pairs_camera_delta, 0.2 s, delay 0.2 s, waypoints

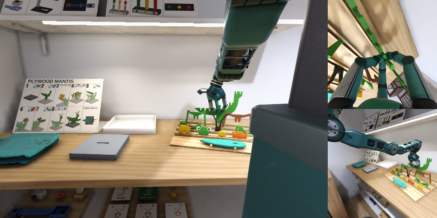R 304 12 883, 31 81 49, 88 -44 18, 3, tips 0 -5 151, 14 8 153, -7 4 152. Base. Camera 1073, 0 -97 -24

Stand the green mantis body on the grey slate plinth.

position x=+0 y=-24 z=-6 rotation rx=+0.4 ry=+0.0 rz=+0.2 grip=+5 thumb thumb_x=+0 thumb_y=+15 thumb_z=-10 index index_x=-23 index_y=-14 index_z=-16 middle middle_x=+21 middle_y=-12 middle_z=-15 | base forward=+0 left=+0 turn_left=+0.0
